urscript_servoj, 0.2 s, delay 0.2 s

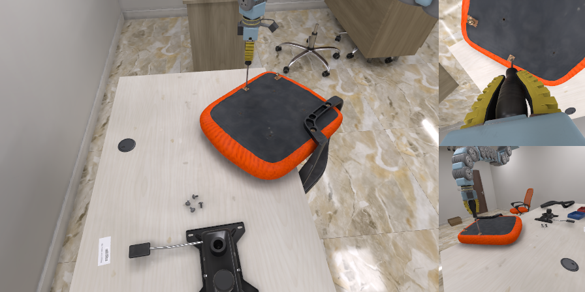R joints 5 30 -9 -5 0 -23 -48, 790 95 239, 0 0 -100, -87 49 0, 17. Torso joints 425. Base. Camera -20 592 854, 57 -25 -78, -43 -90 -2
servoj([0.0912, 0.5190, -0.1604, -0.0880, -0.0061, -0.4028, -0.8322])
rq_move(207)
set_torso([0.425])
set_base([0.000, 0.000, 0.0000])

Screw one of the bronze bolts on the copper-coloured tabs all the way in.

servoj([0.2185, 0.4804, -0.2395, -0.0244, -0.0585, -0.4524, -1.6853])
rq_move(243)
set_torso([0.422])
set_base([0.000, 0.000, -0.0003])
